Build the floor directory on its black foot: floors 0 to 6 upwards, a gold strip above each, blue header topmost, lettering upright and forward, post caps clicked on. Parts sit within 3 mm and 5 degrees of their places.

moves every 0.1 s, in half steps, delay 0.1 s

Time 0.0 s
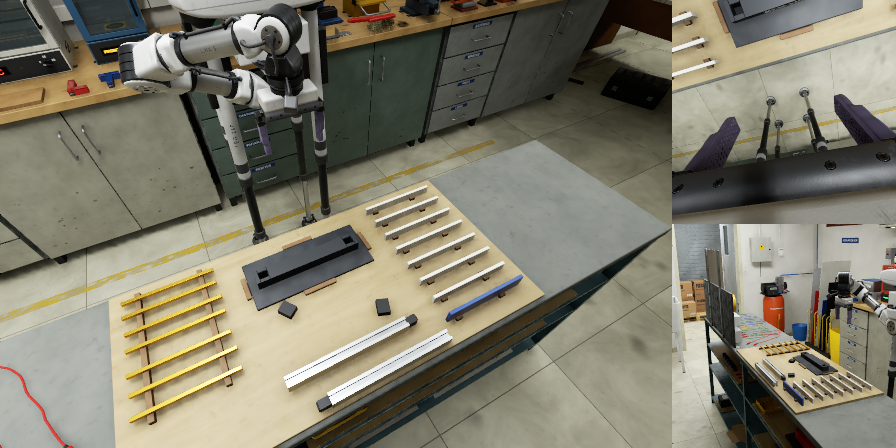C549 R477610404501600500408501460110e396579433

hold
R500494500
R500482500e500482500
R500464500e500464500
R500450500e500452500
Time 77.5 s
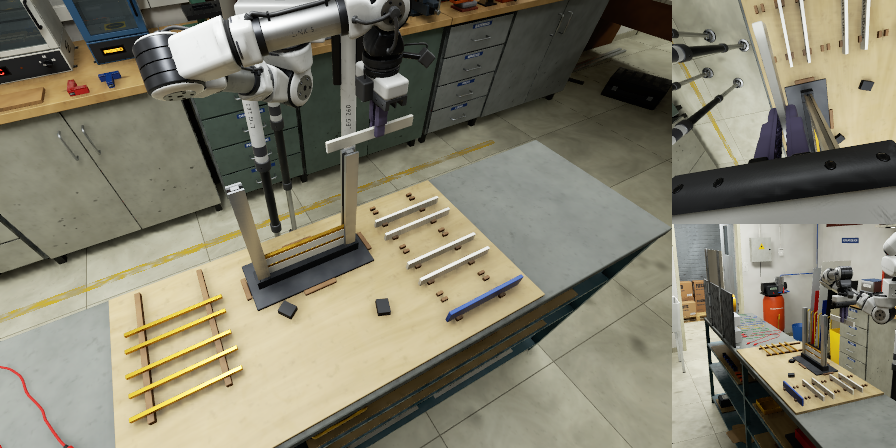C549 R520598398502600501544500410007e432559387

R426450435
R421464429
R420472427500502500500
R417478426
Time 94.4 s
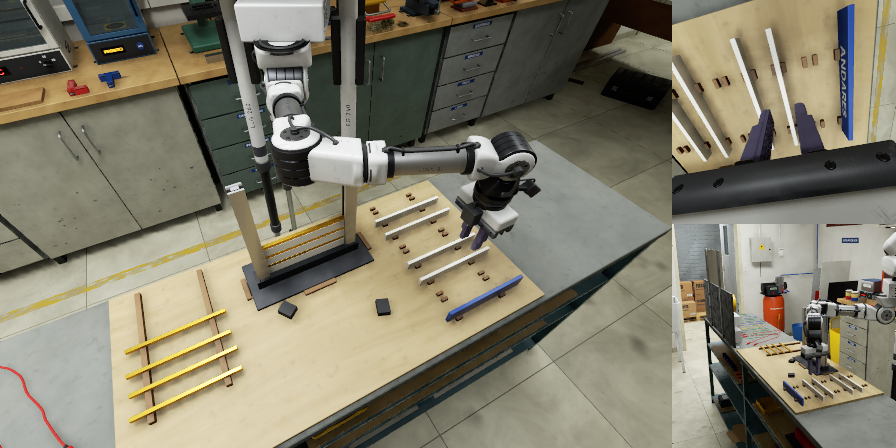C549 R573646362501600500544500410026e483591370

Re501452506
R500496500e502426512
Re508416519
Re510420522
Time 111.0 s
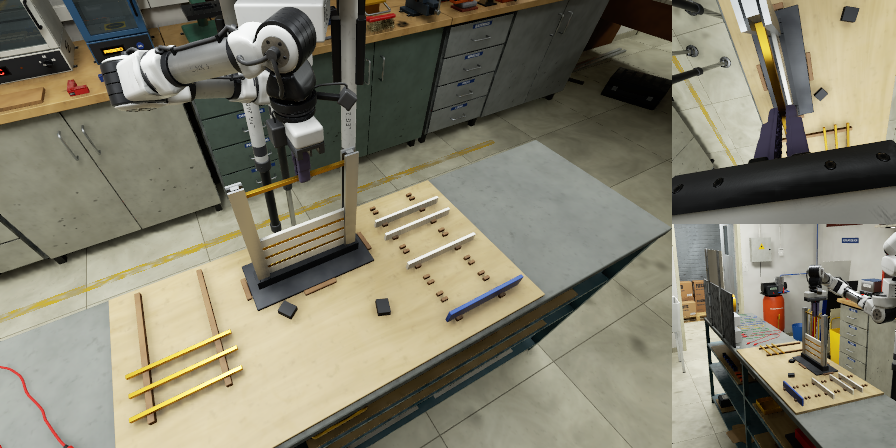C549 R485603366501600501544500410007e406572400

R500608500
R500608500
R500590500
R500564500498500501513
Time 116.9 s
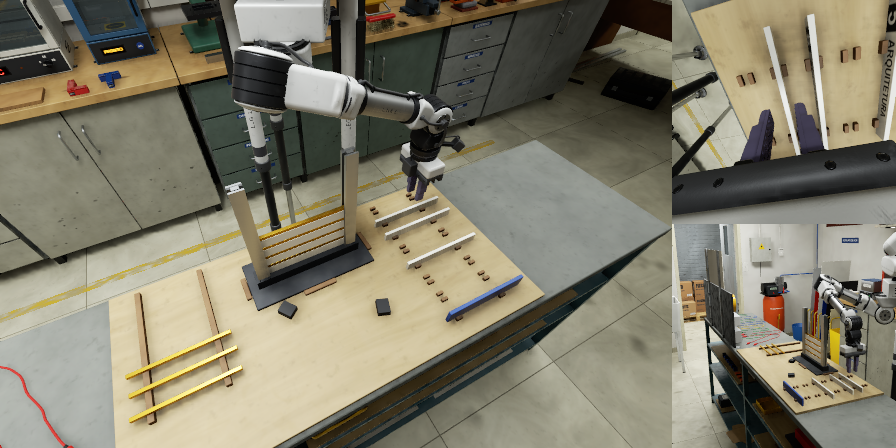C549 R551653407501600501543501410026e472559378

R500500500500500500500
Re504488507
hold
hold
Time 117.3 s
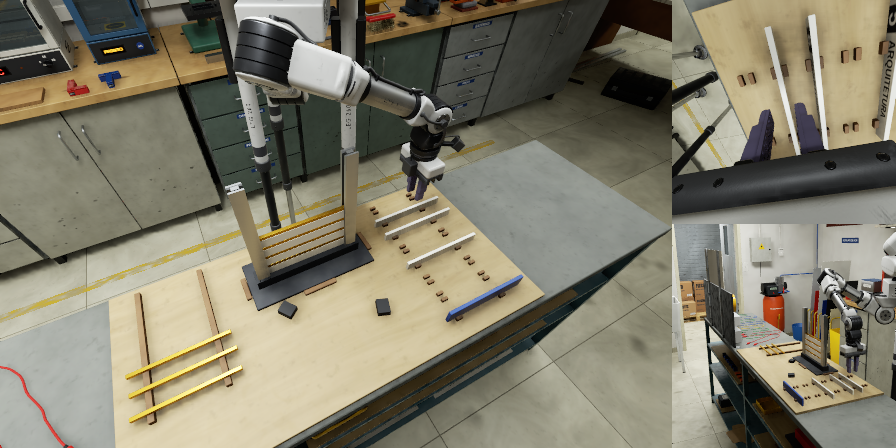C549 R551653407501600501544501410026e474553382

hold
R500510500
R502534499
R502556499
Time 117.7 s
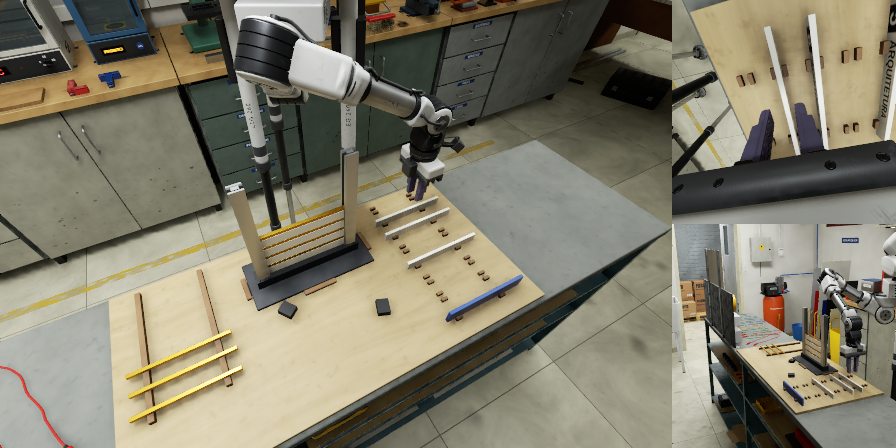C549 R551654407501600501544501410026e474553382

R502564499
R499556498
R500540500
R500524500500500500474
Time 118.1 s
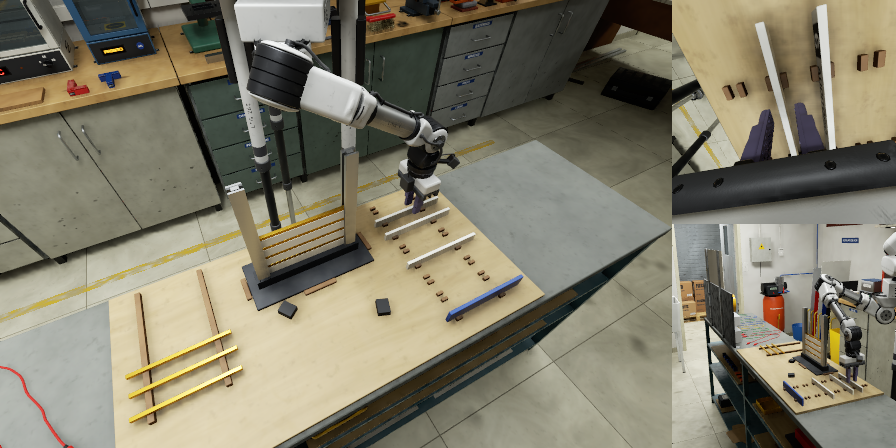C549 R551666407501600501544501410026e478560378

R500512500
hold
hold
R500500500
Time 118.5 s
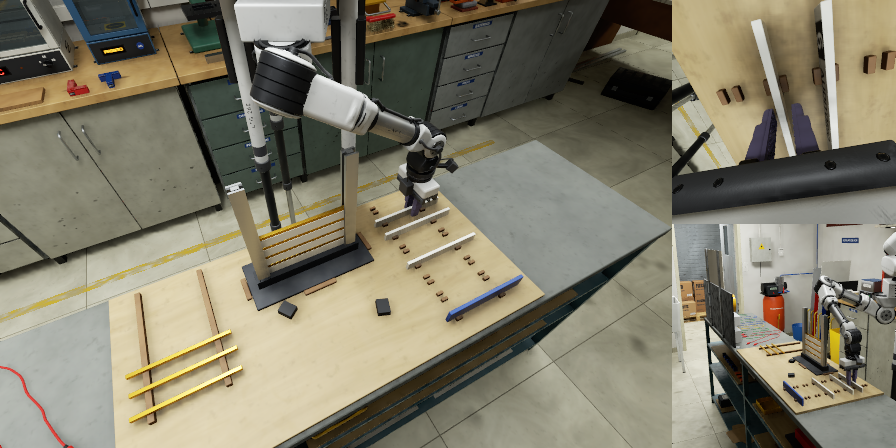C549 R551668407501600501544501410012e479562377

hold
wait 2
R498488501
R496460502
R489428501
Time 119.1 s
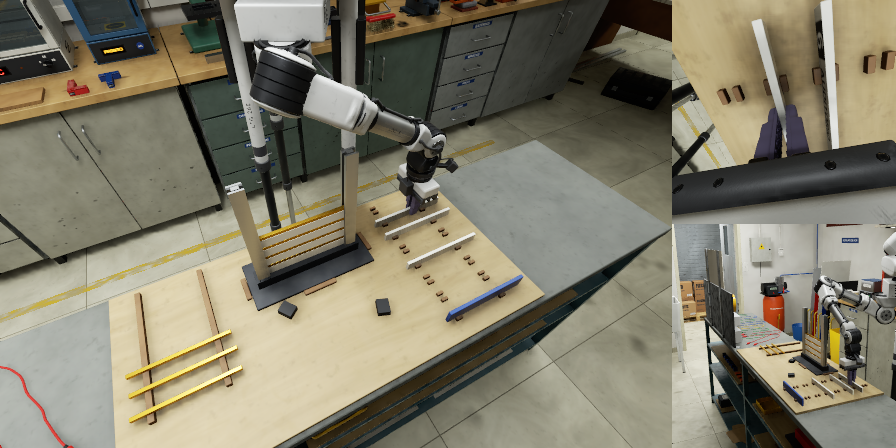C549 R551668407501600501544501410007e479562377

R479406502
R468398504
R461396503
R459396499
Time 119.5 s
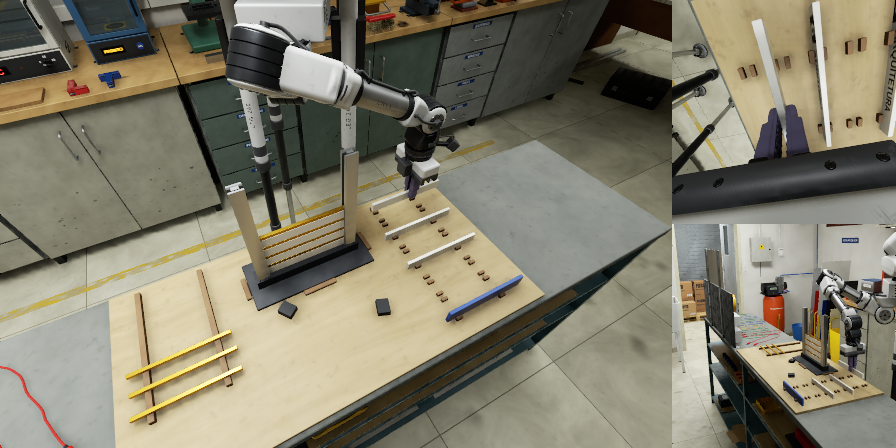C549 R547650408501600501544500410007e468553381

R457396496
R455398492
R453398489
R449400485
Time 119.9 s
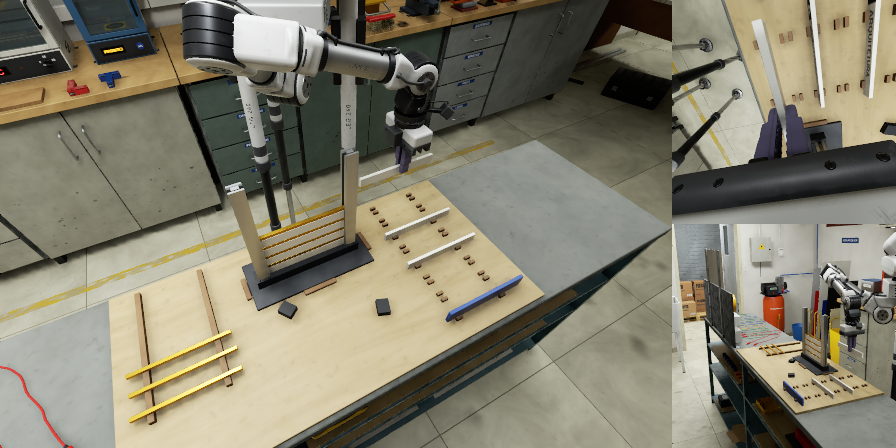C549 R539629407501600501544500410007e452548387

R446404479
R442410472
R438414465
R433420459500500500500
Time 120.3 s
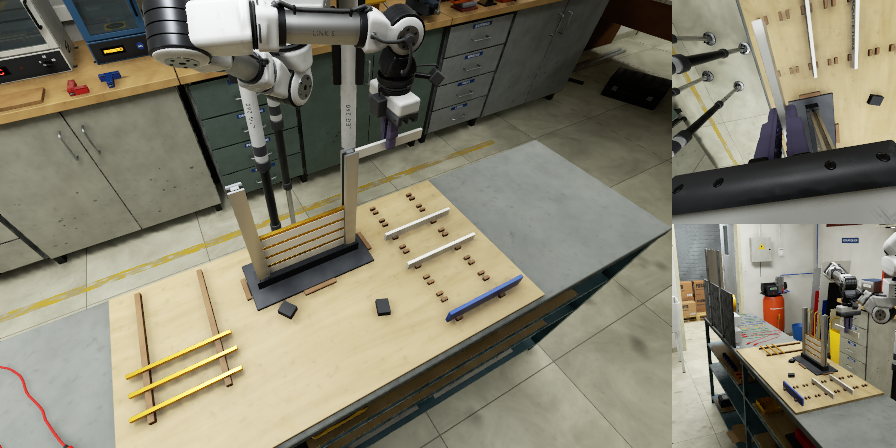C549 R528609403501600501544500410007e437548392

R430428449
R428440441502500499500
R424452434
R423460428
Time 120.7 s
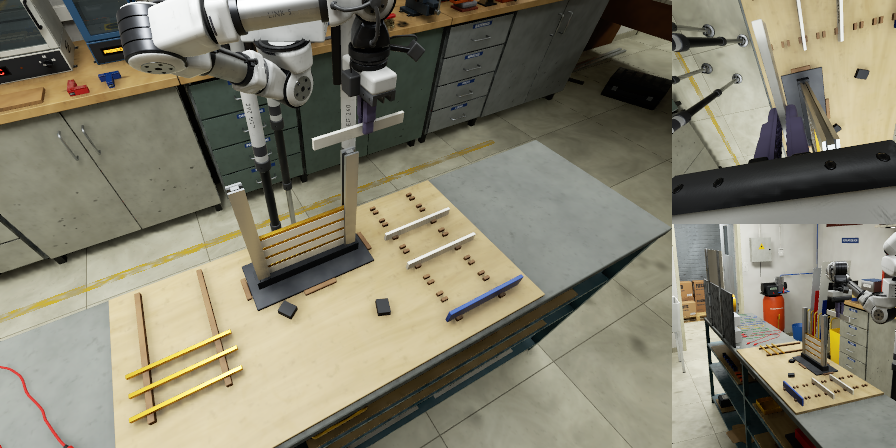C549 R513594393502600501544500410007e423553397

R422466426500502500500
R421470425499502498500
R420476423
R426490431500500500500
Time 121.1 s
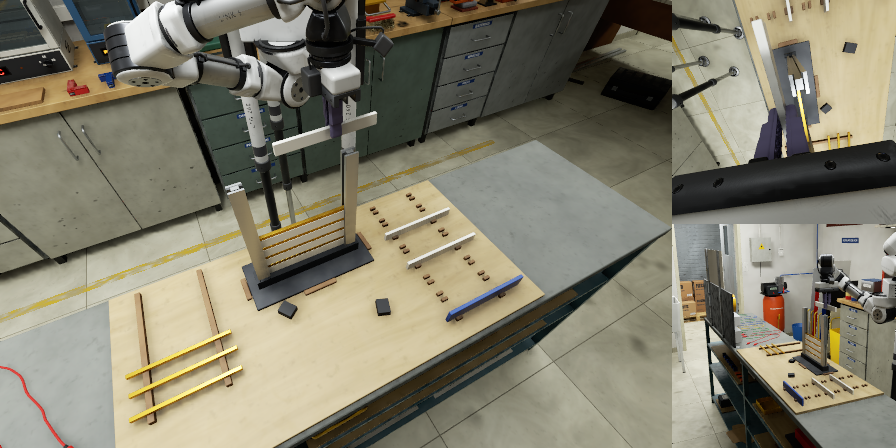C549 R497586378503600501544500410007e414560400

R447518449500500500500
R470534469
R488524486
hold
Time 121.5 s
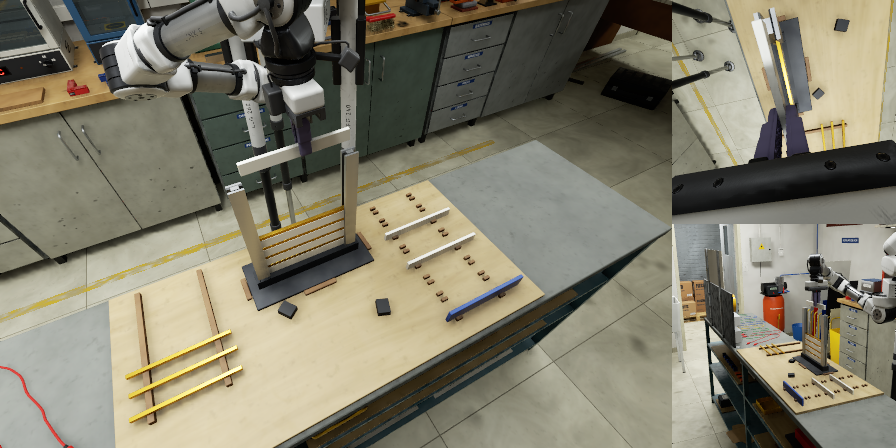C549 R486587367504600502544500410007e409567400

R500500500
hold
R500506500
R500518500501500497500
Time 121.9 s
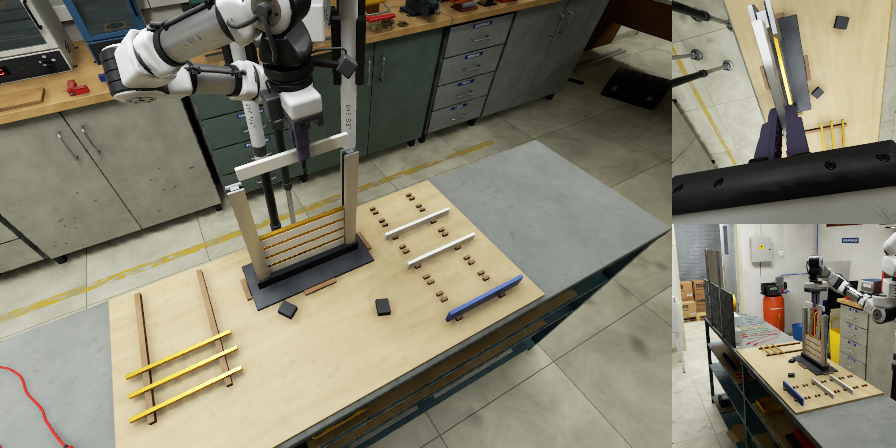C549 R486589366504600501544500410007e408567400

R499524498
R494518497
R494510497
R497512499499500503500
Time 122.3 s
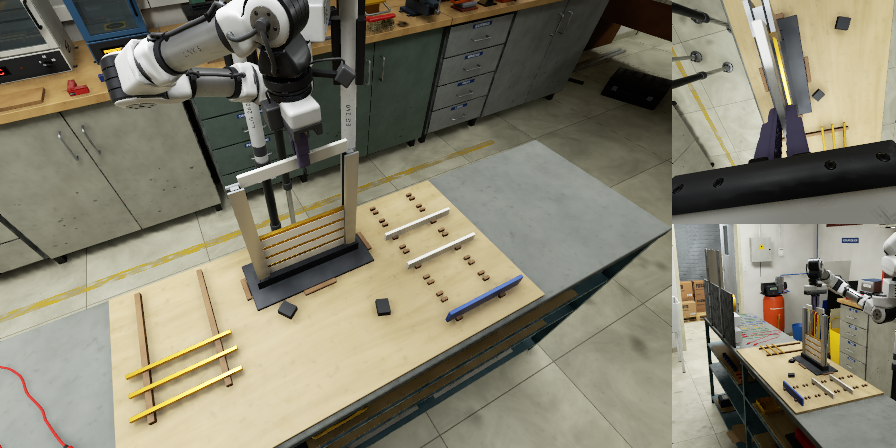C549 R485593366505600502544499410007e407570400

R500524500498500505500
R503546501497500506500
R503568501
R500588500
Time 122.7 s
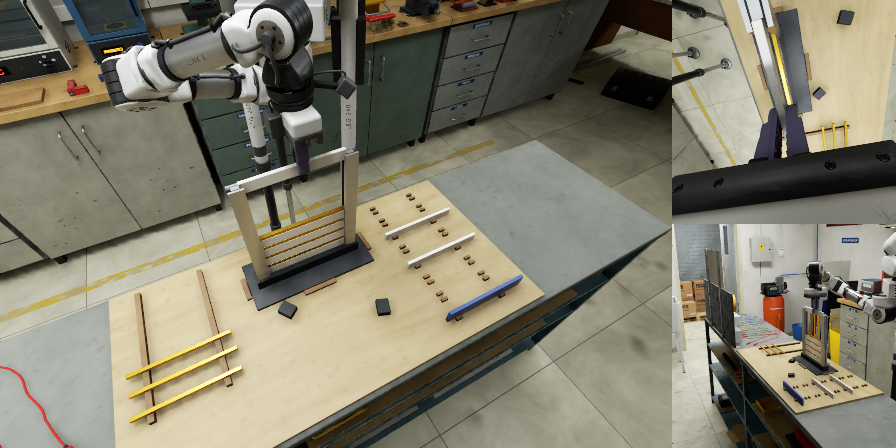C549 R485598366502600500544499410007e407572400

R498598501
R500602500
R500592500
R500570500
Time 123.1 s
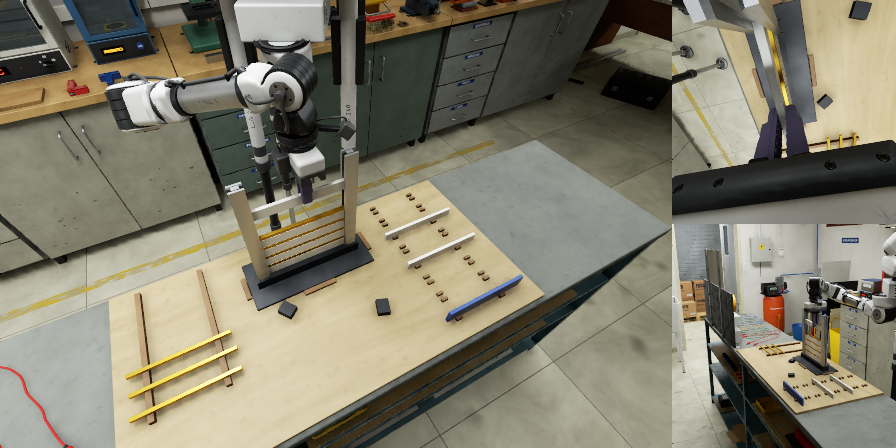C549 R485618366501600500544499410007e403584399

R500544500500500500513
R500522500
hold
hold
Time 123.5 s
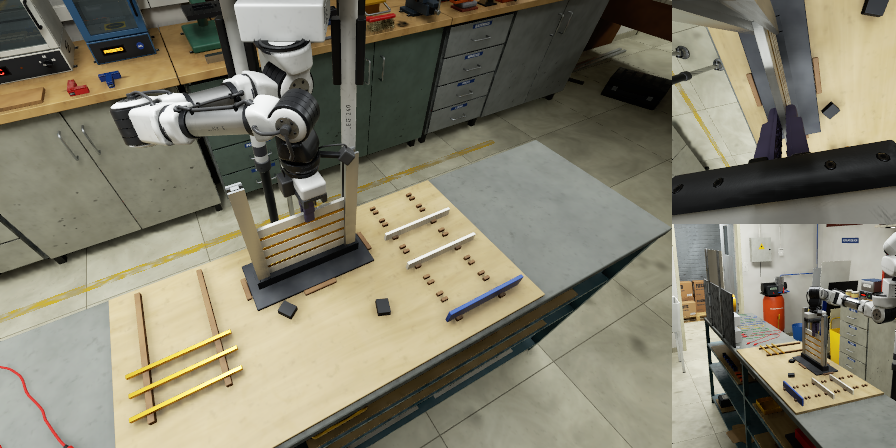C549 R485628366501600500544499410009e402590399

hold
hold
hold
R501488502
R504460503
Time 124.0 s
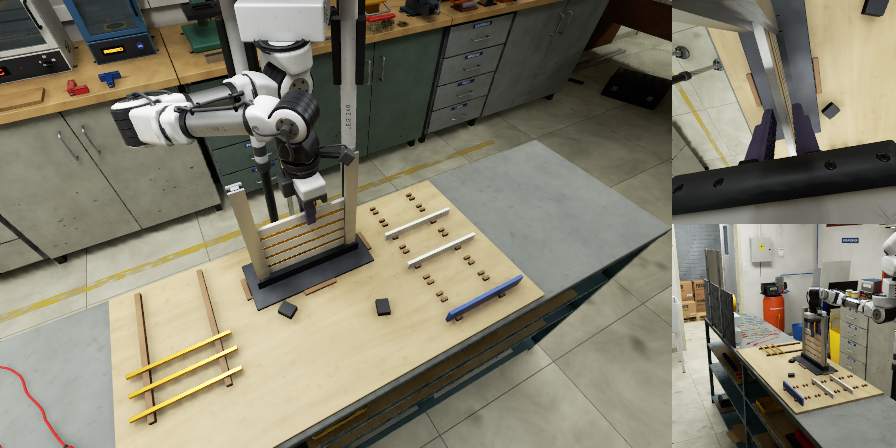C549 R485628366501600500544499410020e402590399

R500436491
R486428465
R471430438
R460436426
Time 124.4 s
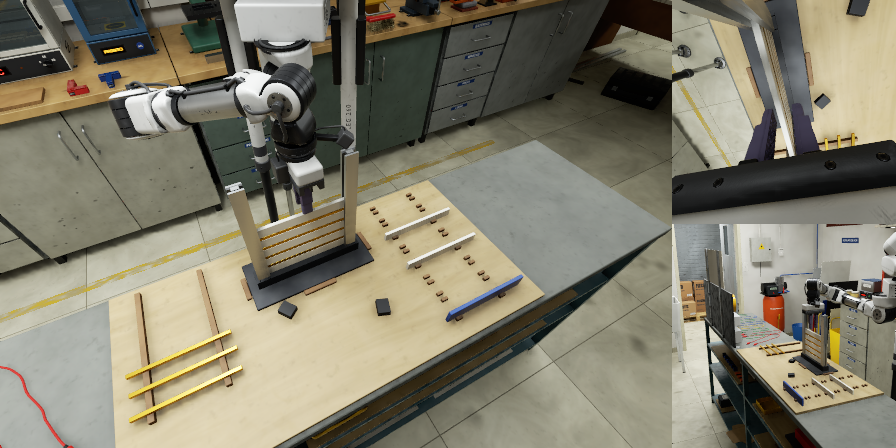C549 R483615361502600500544499410020e404586398

R453444421498500501506
R446456420
R439472421
R429498427
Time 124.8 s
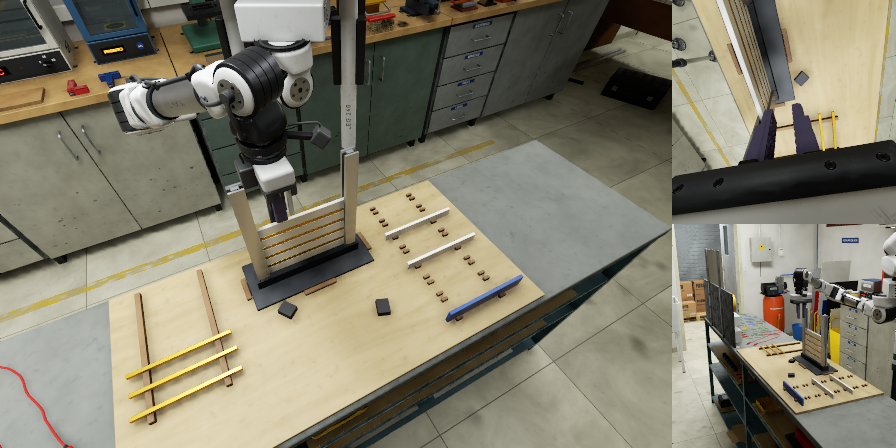C549 R473605345501600500544499410020e406582396

R424526434
R422550444
R426564451
R431572456
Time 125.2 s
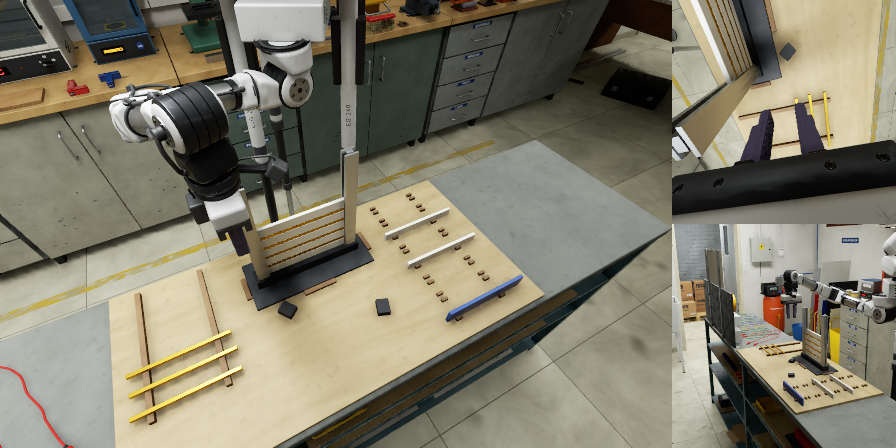C549 R458611332501600500544499410026e405586397

R433574459
R433576459
R433578459
R434578461
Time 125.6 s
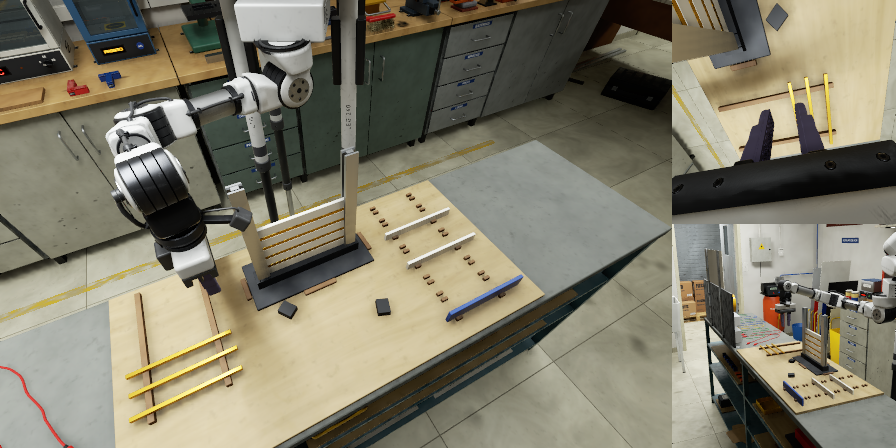C549 R444626323501600499544499410026e402595399

R436578462
R436578462
R440574464
R448566467
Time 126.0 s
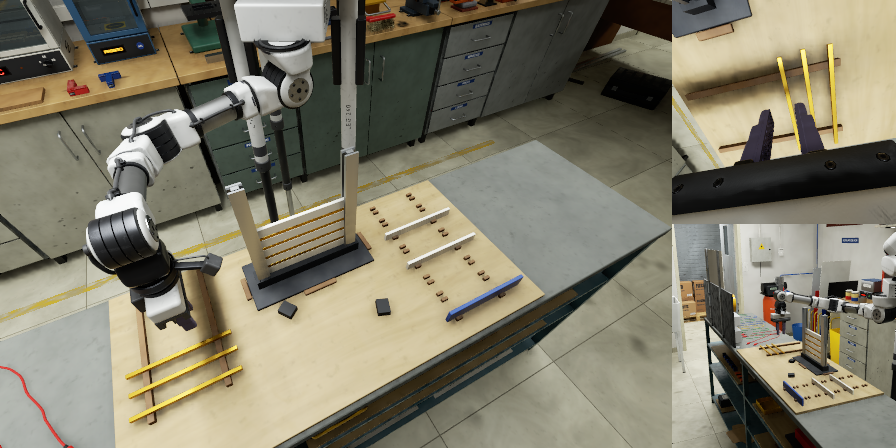C549 R431642315501600499544499410026e401603399

R462550475
R480526488499500503500
hold
hold
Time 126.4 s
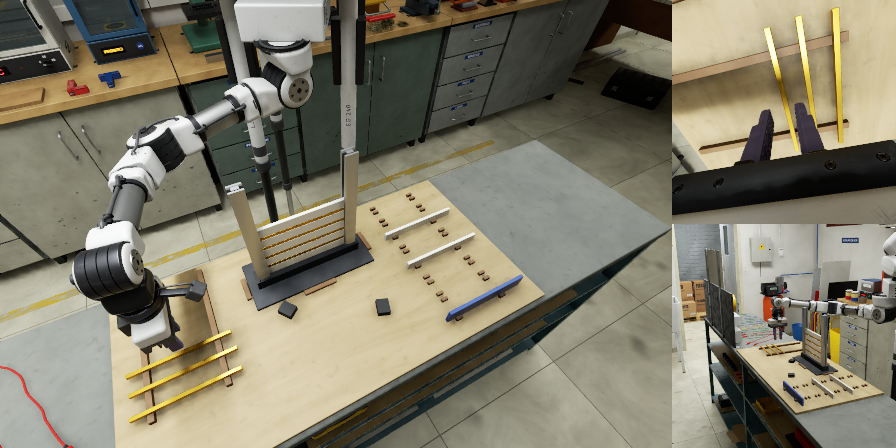C549 R424651311500600499544499410026e402607398

R500500500500500500500
hold
R500500500
R500508500
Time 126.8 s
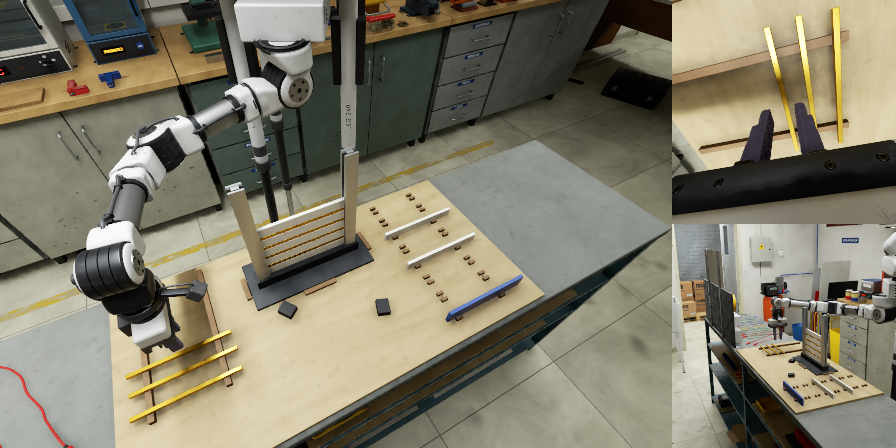C549 R424651311500600499544499410026e402607398

R500534500
R501556502
R500564500
R500556500
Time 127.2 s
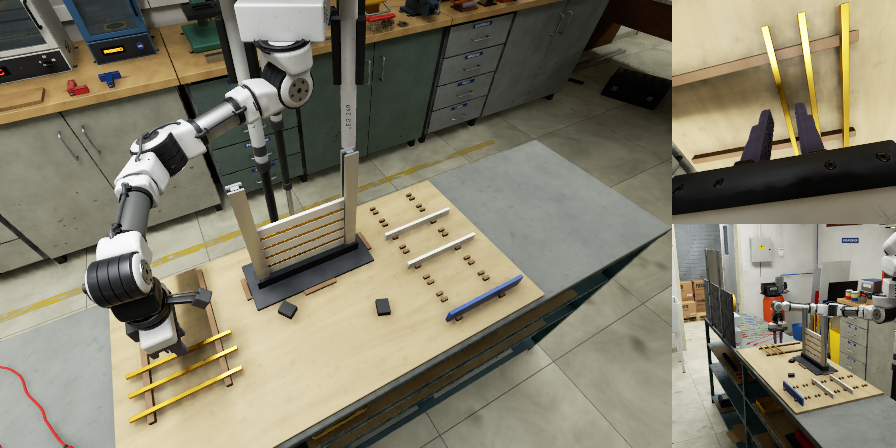C549 R424659311500600499544499410026e402611398

R500540500
R500524500500500500474
R500512500
hold
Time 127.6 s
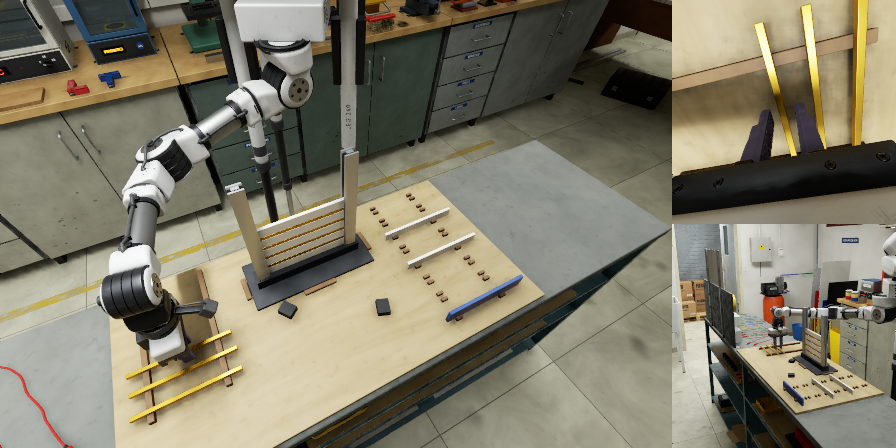C549 R424666311500600499544499410026e403616399

hold
hold
hold
hold
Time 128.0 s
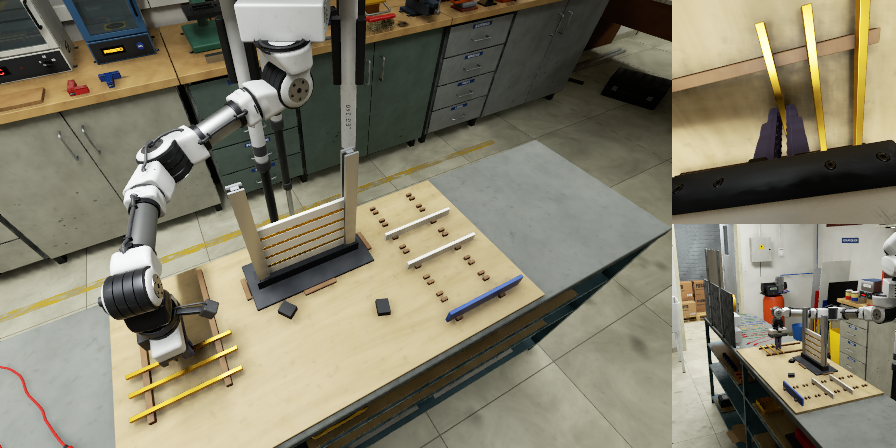C549 R424667311500600499544499410007e403616399

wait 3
R501488502
R507458505
R519428510
R539412522
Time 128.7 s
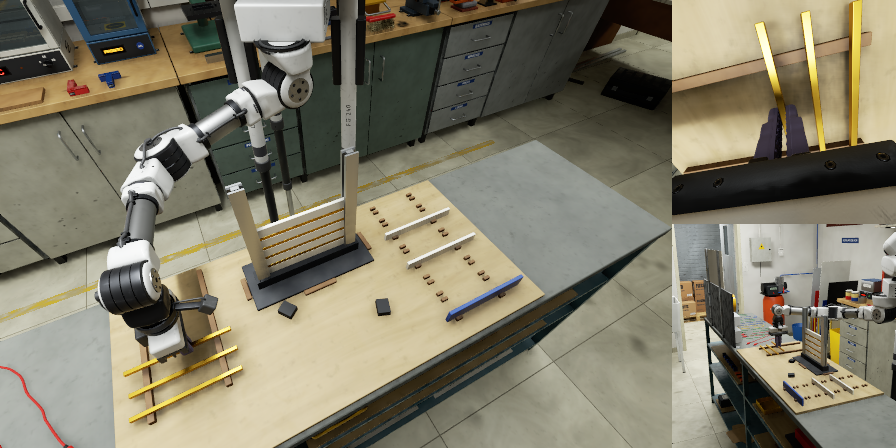C549 R425661311500600499544499410007e403615399

R554406532
R560406536
R560406536
R561408538
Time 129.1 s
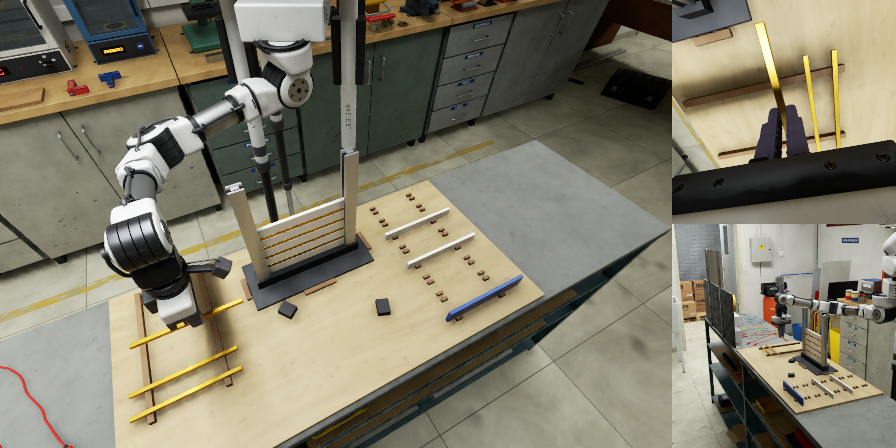C549 R436642318500600499544499410007e401608399

R560408540501500497500
R561408542
R561408542502500499500
R559410543
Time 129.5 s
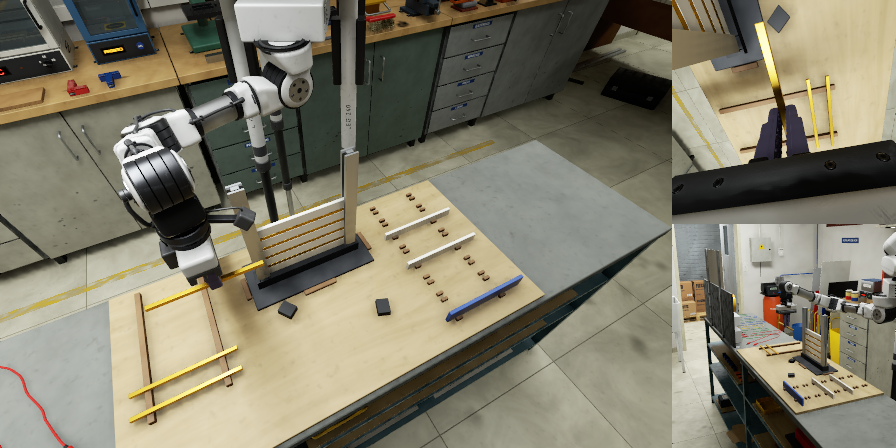C549 R448623326501600499544499410007e402601398

R559412546502500499500
R559412550
R559414555
R559420559501500497500
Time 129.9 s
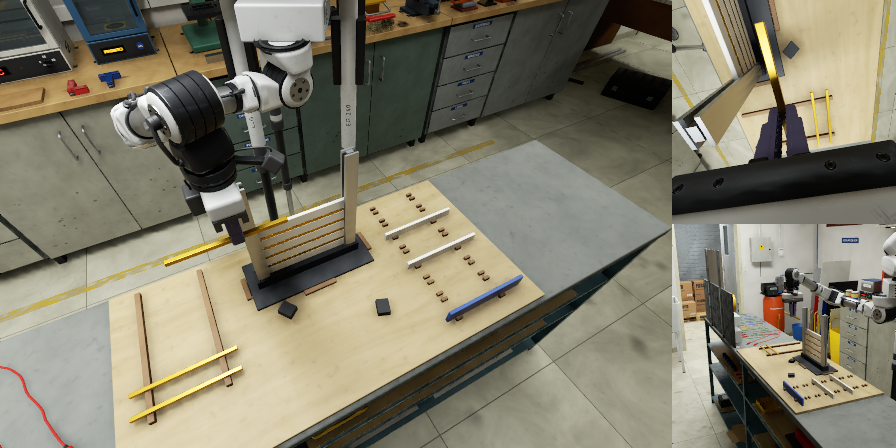C549 R460604336501600500544499410007e405589396

R558426566
R555434577503500496500
R556444583
R564460586503500496500
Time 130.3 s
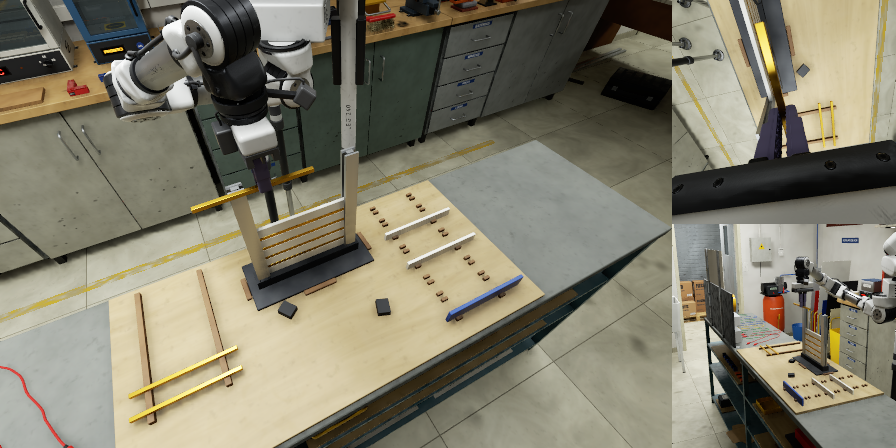C549 R472590351503600500544499410007e407576398

R566484576
R554516555
R537532530
R518524513
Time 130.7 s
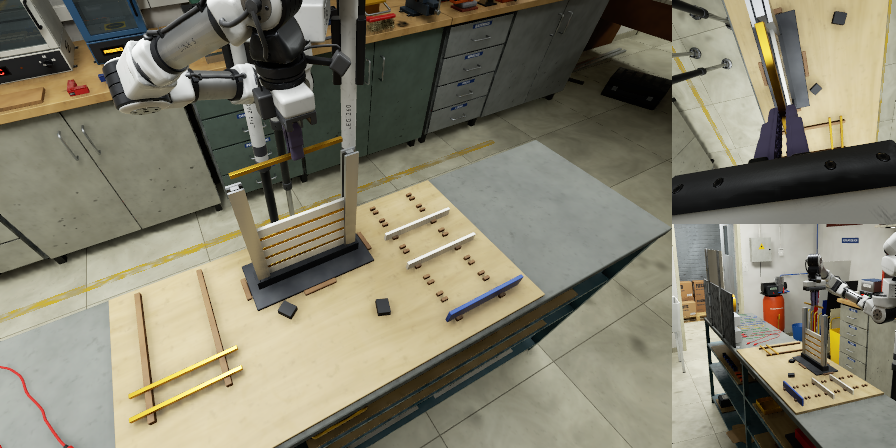C549 R484588365504600501544499410007e409572398

hold
R502502499
hold
R499506498
R499516498
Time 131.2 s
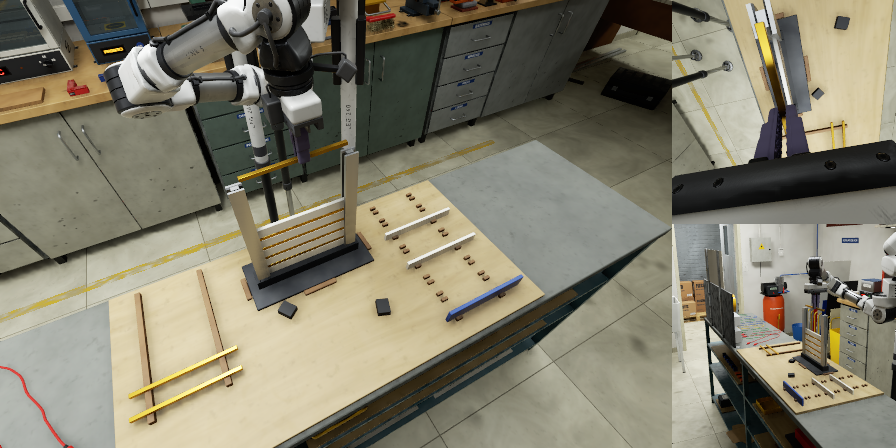C549 R486590366504600501544499410007e409573397

R499522498
R496516497
R495510498
R496512500499500503500
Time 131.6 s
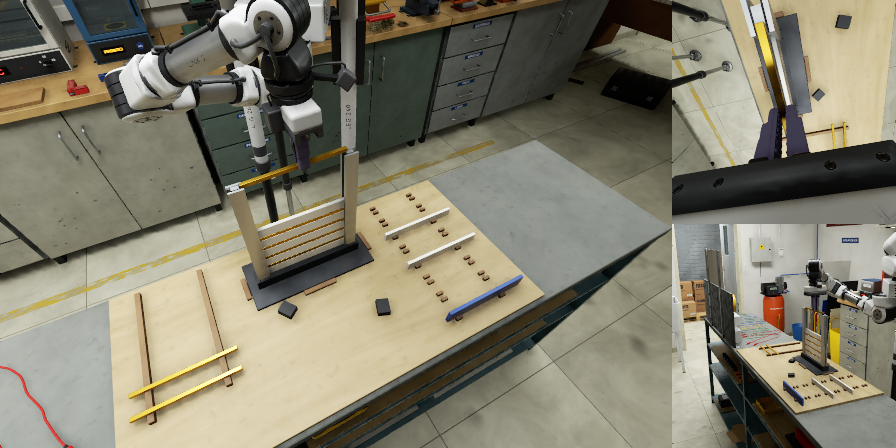C549 R485594366504600501544499410007e408575397

R500522500498500505500
R502538499498500505500
R503556501
R500574500
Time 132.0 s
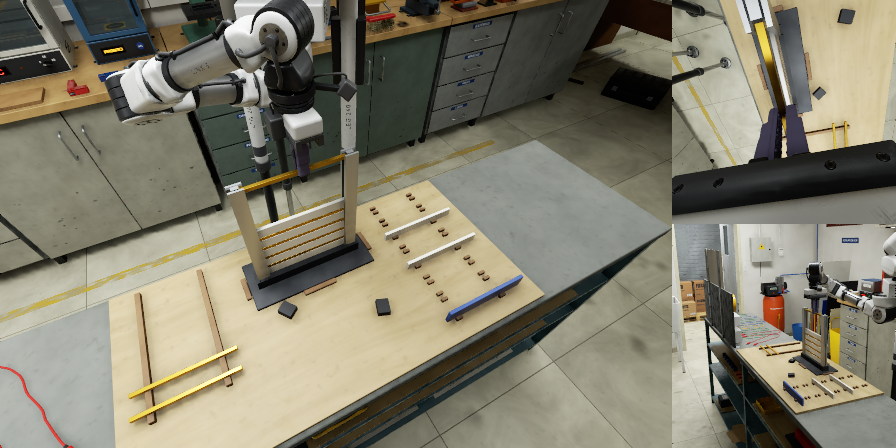C549 R485598366501600501544500410007e408577396

R500584500
R500586500498500501500
R500576500
R500556500
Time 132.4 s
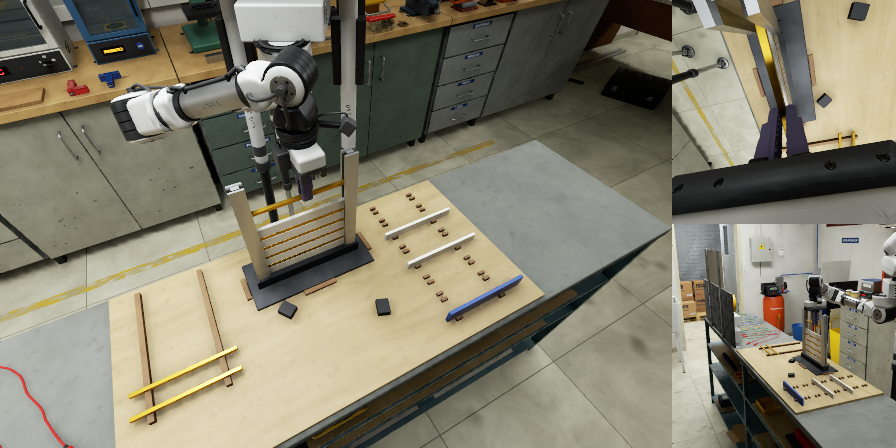C549 R485615366501600500544500410007e405588396

R500534500500500500513
R501516502
hold
R500500500
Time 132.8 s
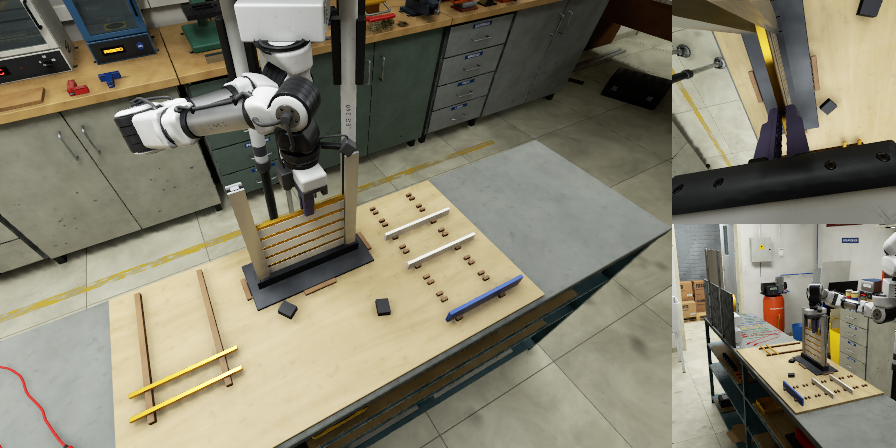C549 R485623366501600500544500410007e404593396

hold
hold
R500490500
R504468503
R506444503
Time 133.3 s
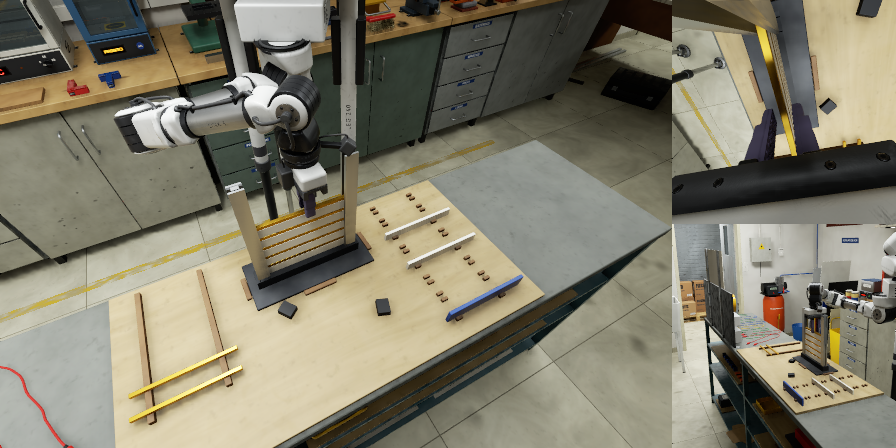C549 R485623366501600500544500410020e404593396

R505424502
R502418499
R500430500
R500452500
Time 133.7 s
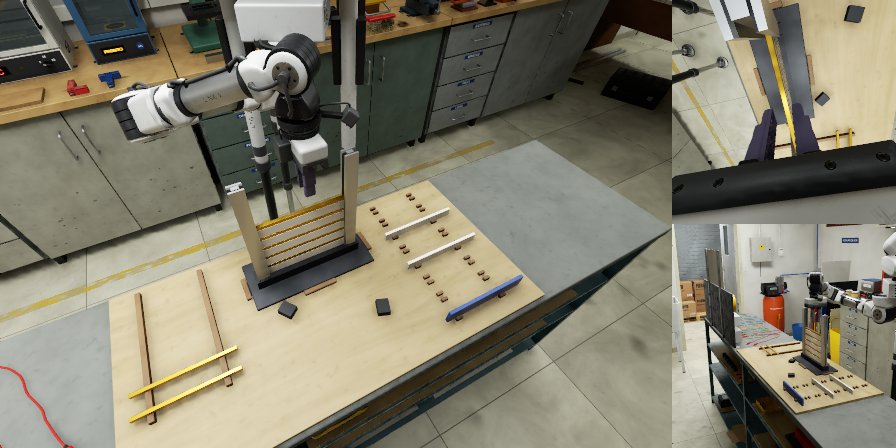C549 R486607366501600500544499410020e407585395

R500478500
R500494500
hold
hold
B503502500
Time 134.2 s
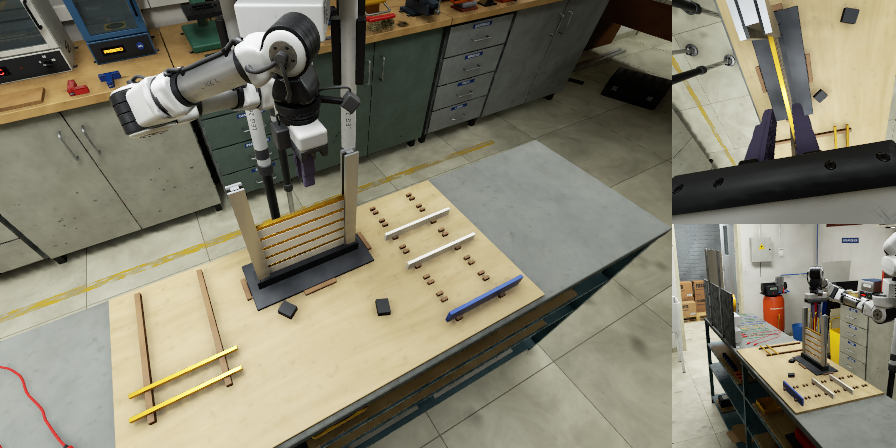C549 R486602366501600500544500410020e408582394

B512507500
B524514500
B532519500
B530519500
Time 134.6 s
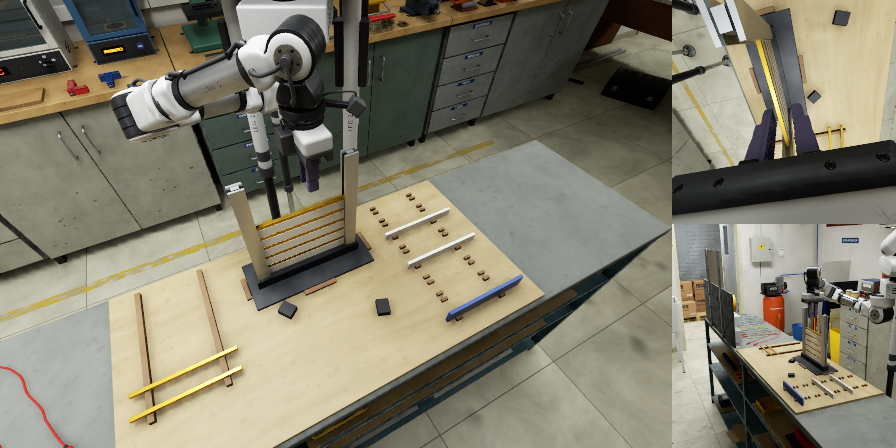C549 R489602360501600499544499410020e411582390

B519512500
hold
hold
hold
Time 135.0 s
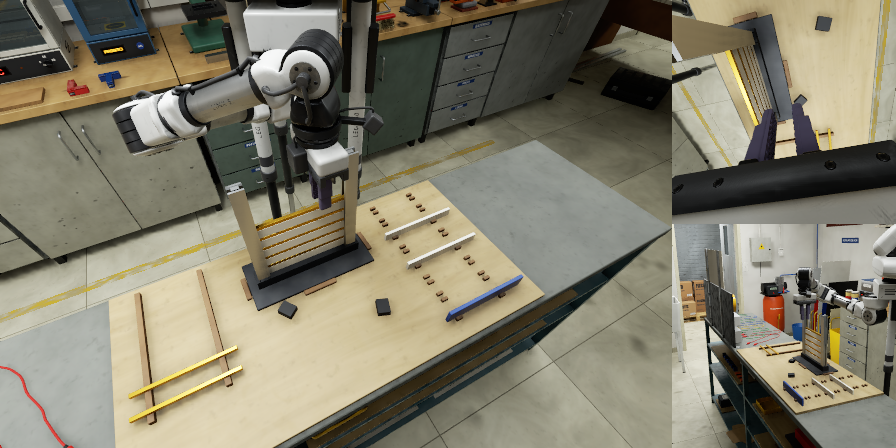C549 R493603352500600500544500410020e416582380

hold
hold
hold
R500500500500500500506
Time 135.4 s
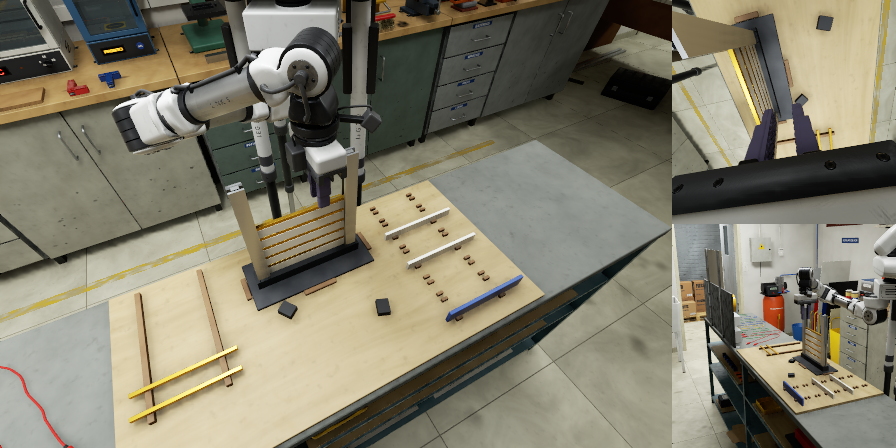C549 R493603353501600500544500410020e415582381

R518504508
R546510518
R575514530
R596518535
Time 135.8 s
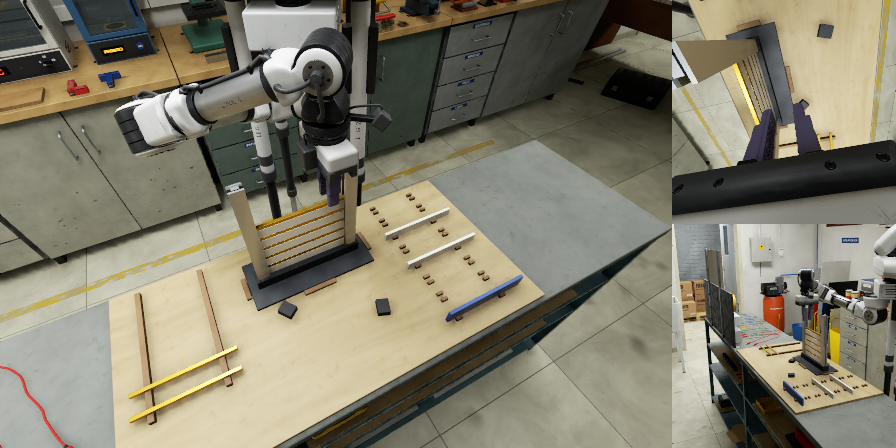C549 R499604355500600500544500410026e417581379

R603518535
R606516536
R606516536
R606516536
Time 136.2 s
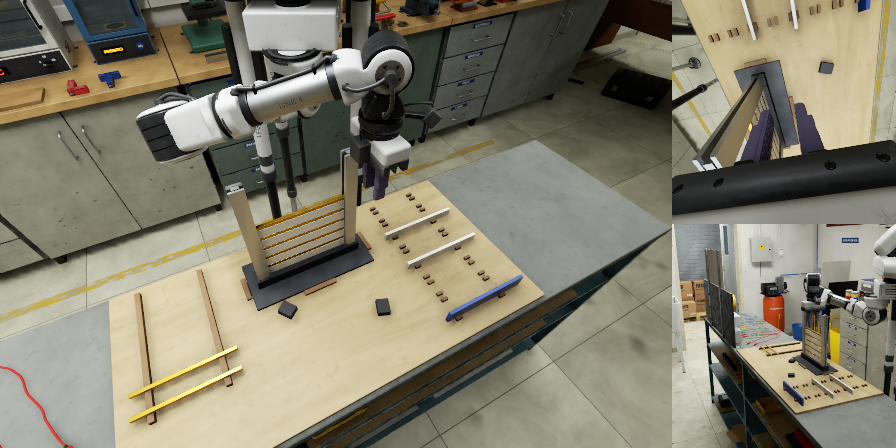C549 R520607363500600500544500410026e432578369

R605518534
R605520534
R606526532
R603534531
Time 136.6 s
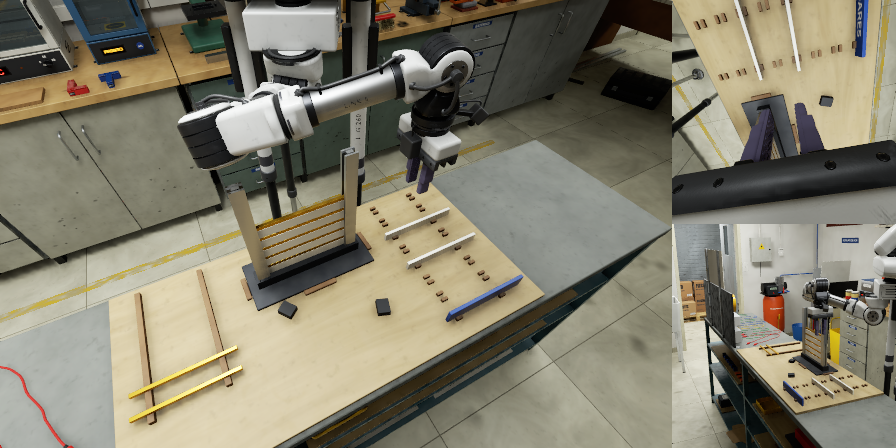C549 R539611370500600500544500410026e452575362

R598546527
R591558521
R576576514
R560590506501500497500
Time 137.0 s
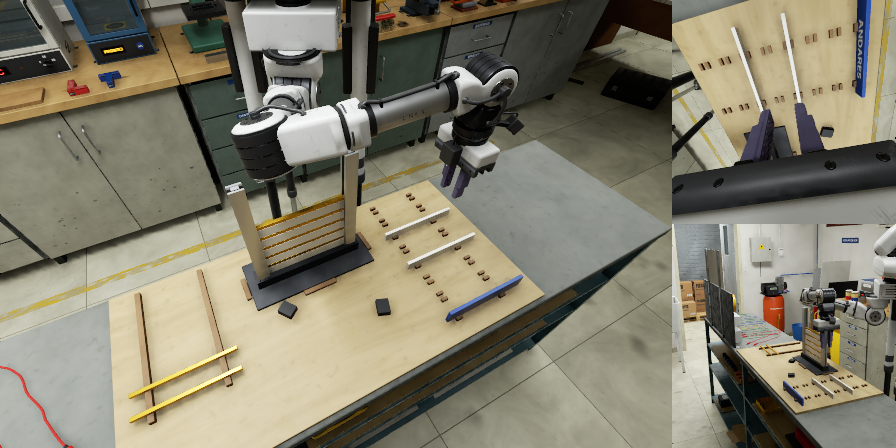C549 R562622376500600500544500410026e472577358

R539602497
R521606489
R503602485
R493588483
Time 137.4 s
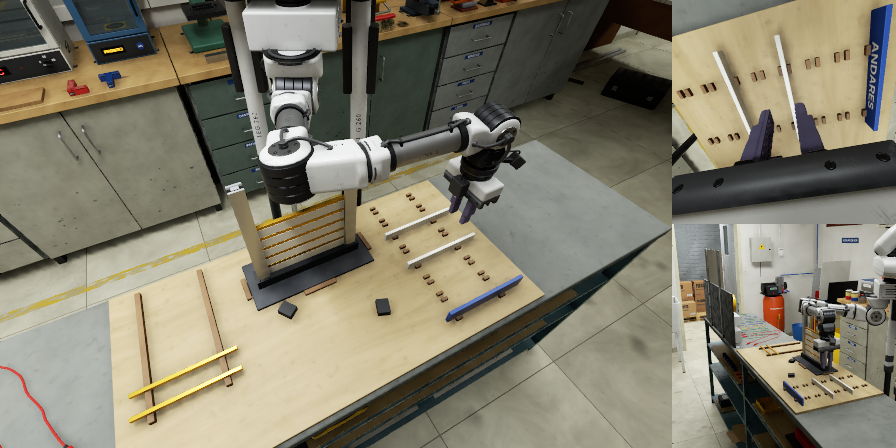C549 R569643375501600501544501410026e480588356

R491560487
R494526494
hold
R500498500
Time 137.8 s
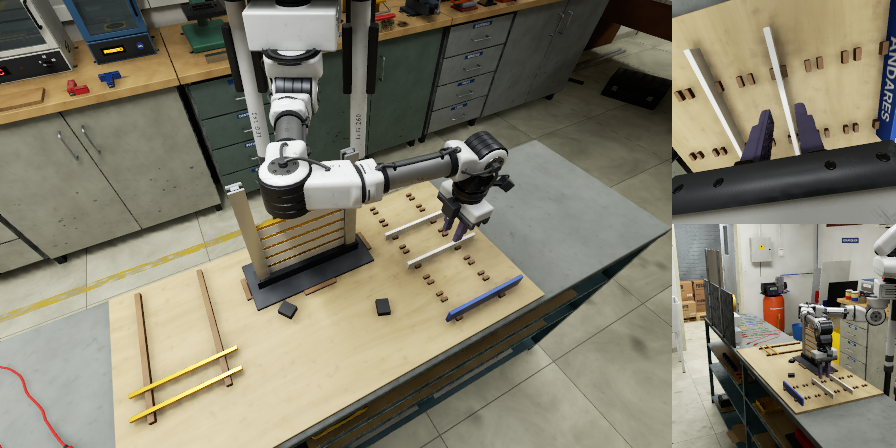C549 R568653373501600501544500410026e478596355

Re503490501
Re499466503
Re501438506
Re504418512
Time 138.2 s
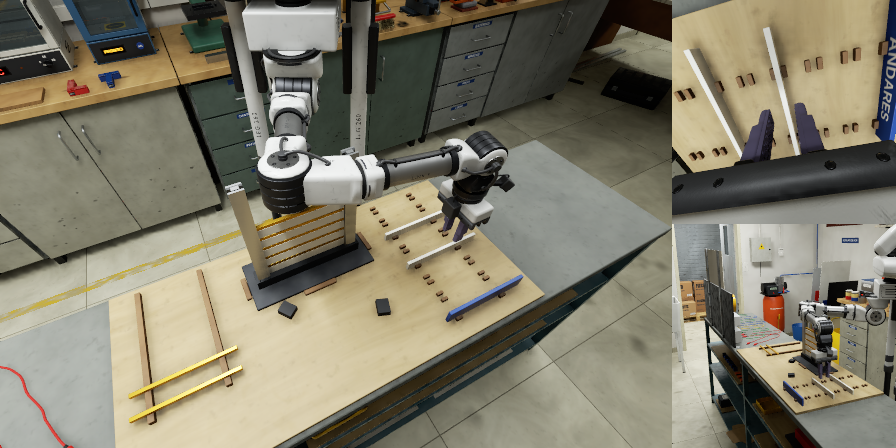C549 R568653373501600501544500410026e478593355

Re509412516
Re510418519
Re513418525
Re518418529
